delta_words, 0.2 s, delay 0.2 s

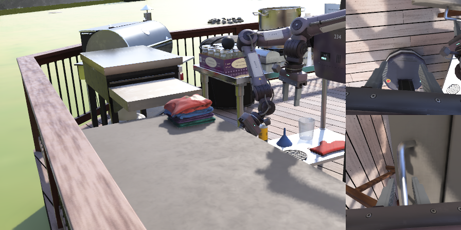R 235 665 1677, -75 57 -32, -53 -82 -23, 31. L 432 445 1501, -4 100 8, -39 -9 92, 58. Base. Camera 1375, -2 30 95, 100 7 0

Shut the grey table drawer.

R right 26 up 17 away 12 tipaway 0 open 1 L away 1 tipaway 0 B500500500
